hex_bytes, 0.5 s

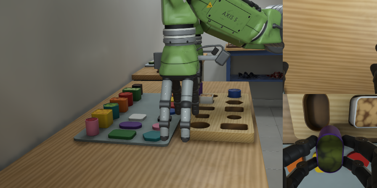R 184 262 1171, -1 100 0, -26 -1 -96, 31, tips 19 -23 146, 18 24 146, -18 23 146, -18 -24 146. L 68 204 590, 0 100 0, -28 0 -96, 126, tips 18 74 147, 18 -74 147, -18 -74 147, -18 74 147. Base. Camera 342, -1 24 97, 100 5 0

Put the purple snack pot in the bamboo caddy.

A5470E80880D7F481BDF08008008008008008008008008008008008008057FE7FD800800800000800800800800800800800800800800800800800800800
